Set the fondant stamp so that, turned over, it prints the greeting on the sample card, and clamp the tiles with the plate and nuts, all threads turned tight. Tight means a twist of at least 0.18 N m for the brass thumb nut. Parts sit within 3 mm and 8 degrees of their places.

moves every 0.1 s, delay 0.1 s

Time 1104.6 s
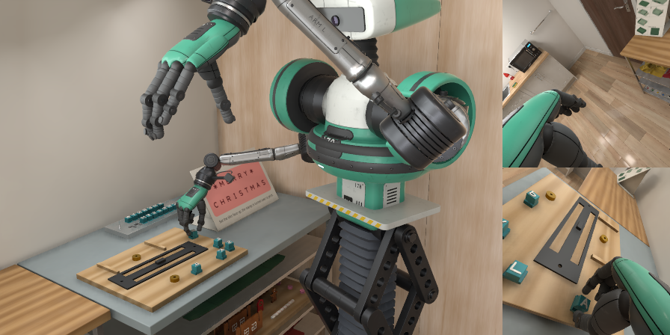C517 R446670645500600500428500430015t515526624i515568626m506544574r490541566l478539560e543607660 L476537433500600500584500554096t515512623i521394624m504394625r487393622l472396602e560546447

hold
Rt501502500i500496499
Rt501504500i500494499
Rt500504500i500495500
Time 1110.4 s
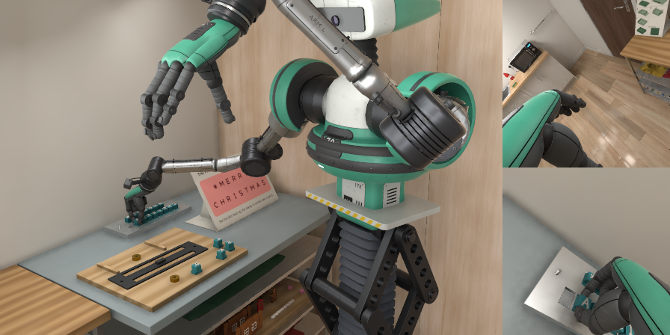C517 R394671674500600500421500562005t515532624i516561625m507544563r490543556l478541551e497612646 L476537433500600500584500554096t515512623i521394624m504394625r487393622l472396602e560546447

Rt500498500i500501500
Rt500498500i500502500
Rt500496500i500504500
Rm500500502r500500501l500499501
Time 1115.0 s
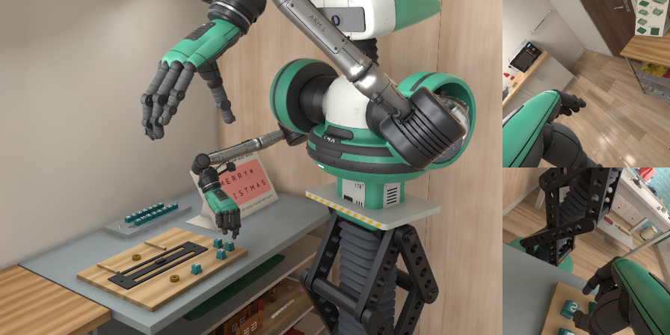C517 R476663621500600500566500425014t515526624i515568625m506543574r491540565l479539560e529596670 L476537433500600500584500554096t515512623i521394624m504394625r487393622l472396602e560546447

hold
R500501501
R500508503500499500500
R500516504
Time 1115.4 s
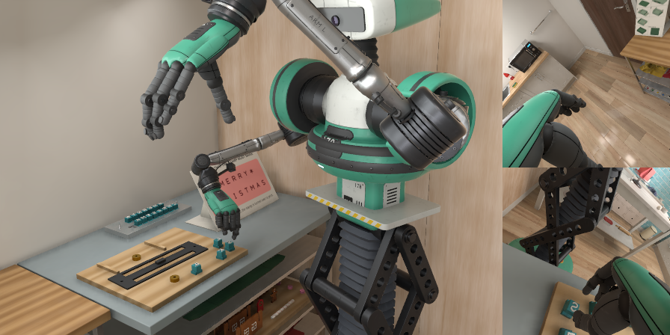C517 R476663621500600500566500425014t515526624i515568625m506543574r491540565l479539560e529596670 L476537433500600500584500554096t515512623i521394624m504394625r487393622l472396602e560546447

R500519504
R500516502
R500509500
hold
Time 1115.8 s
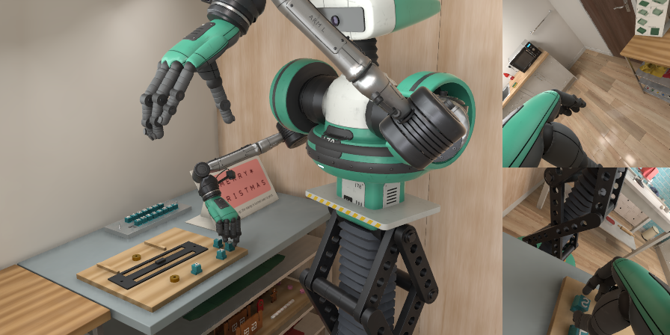C517 R475670623501600500567500426014t515526624i515568625m506543574r491540565l479539560e528597669 L476537434500600500584500554096t515512623i521394624m504394625r487393622l472396602e560546447

R500500500
Rt500502500i500497500
Rt500504500i500495500
Ri500495500
Rt500504500i500495500
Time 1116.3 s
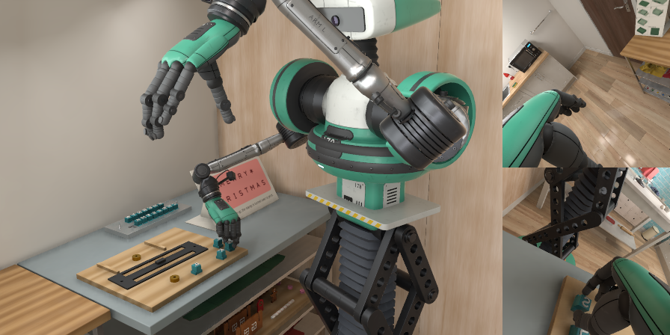C517 R475670623500600500567500426011t515528624i515566626m506543574r491540565l479539560e528597669 L476537433500600500584500554096t515512623i521394624m504394625r487393622l472396602e560546447

Rt500503500i501495500
Rt500503500i501494500
Rt500501500i500496499
Rt501508498i501491497m500500498r500500499l500500498
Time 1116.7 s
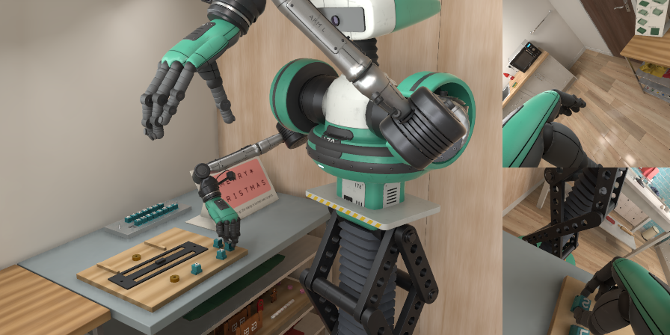C517 R475670623500600500567500426006t515531624i516561626m506543574r491540565l479539560e528597669 L476537433500600500584500554096t515512623i521394624m504394625r487393622l472396602e560546447

Rt502515495i503486494m500500497r500500497
Rt502518494i503485494l501500497
Rt502518494i503484494m500500497r500500497
Rm500500497r500500497l501501497
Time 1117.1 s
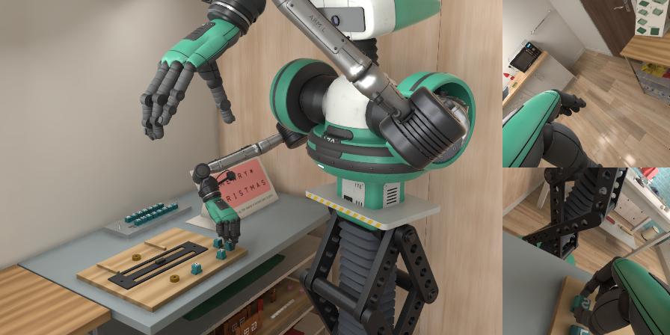C517 R475670623500600500567500426004t515532624i517559625m506543571r491540563l479539557e528597669 L476537433500600500584500554096t515512623i521394624m504394625r487393622l472396602e560546447

Rm500500497
Ri501483494m500500497r499500497l500500498
R500500500m500500497l500500498
Rm500500497r500501497l500500498
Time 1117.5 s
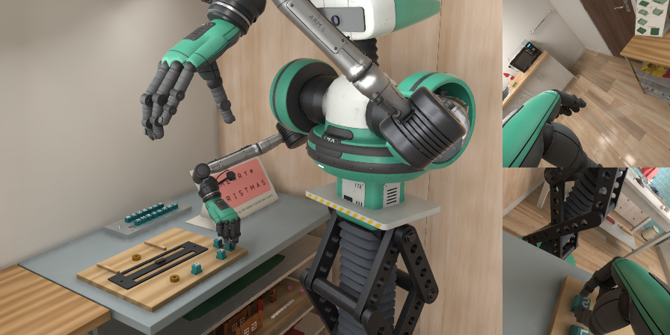C517 R476670623500600500567500426004t515532624i517560625m506543568r490540560l479540554e528597669 L476537433500600500584500554096t515512623i521394624m504394625r487393622l472396602e560546447

R500493500
R500480500m500501497l500501498
R496472502500506500500
R488471506500518500500r499501499e512496503
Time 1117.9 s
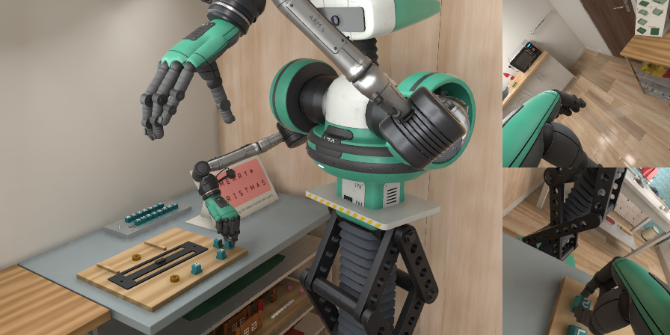C517 R475667623500600500567500426004t515532624i516560625m506544564r491541557l479540552e529597669 L476537433500600500584500554096t515512623i521394624m504394625r487393622l472396602e560546447

R479477511500527500500
R472485514500531500500
R468491516500532500500t503516495r500502499l500501500
R465496517500532500500
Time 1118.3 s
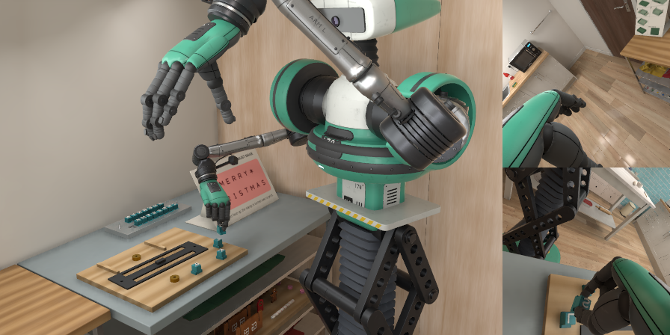C517 R468658626500600500541500409005t515532624i516560625m506545563r490542556l478541551e533597669 L476537433500600500584500554096t515512623i521394624m504394625r487393622l472396602e560546447

R465498517500532500500
R466499516500531500500
R467499516501531500500
R466499517501532501500
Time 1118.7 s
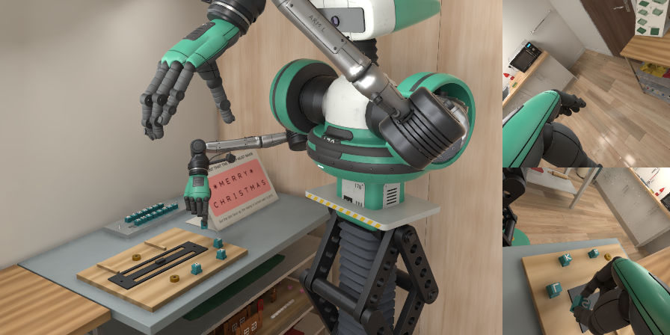C517 R455657633501600499497499400005t516532624i516559625m506544563r490543556l478542551e533600667 L476537434500600500584500554096t515512623i521394624m504394625r487393622l472396602e560546447

R466500517501532501500e498504497
R466500517500532501500
R466500517501531500500
R465500516501532501500
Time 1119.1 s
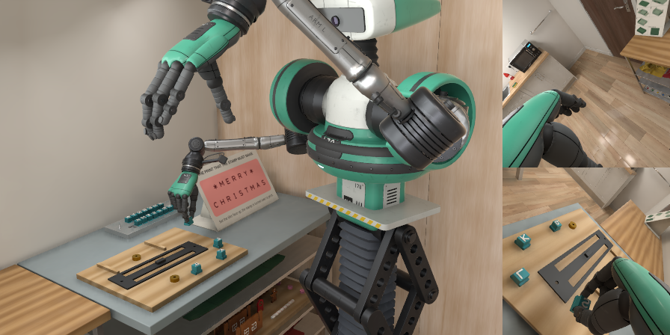C517 R442656641501600499455500411005t516532624i516559625m506544563r490543556l478542551e532602665 L476537433500600500584500554096t515512623i521394624m504394625r487393622l472396602e560546447

R465500516501532501500
R466499516501532501500
R466499517501531500500
R466499516501531500500
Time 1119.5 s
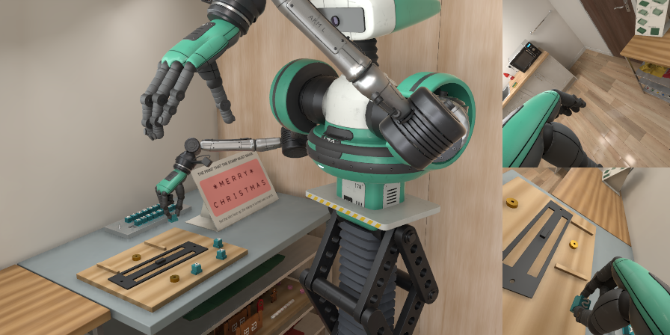C517 R428656648501600499421500439005t516532624i516559625m506544563r490543556l478542551e528604664 L476537433500600500584500554096t515512623i521394624m504394625r487393622l472396602e560546447

R465500516501532501500
R465500516501532501500
R466500516501532501500
R466500516501531500500
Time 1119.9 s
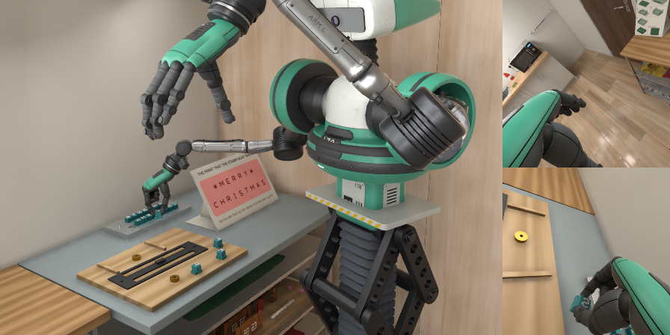C517 R414656655500600499402500478005t516532624i516559625m506544563r490543556l478542551e521606662 L476537434500600500584500554096t515512623i521394624m504394625r487393622l472396602e560546447

R465501515501531500500t501517495m500501500
R465502515502532500500
R467506515502531500500
R470510514502530500500
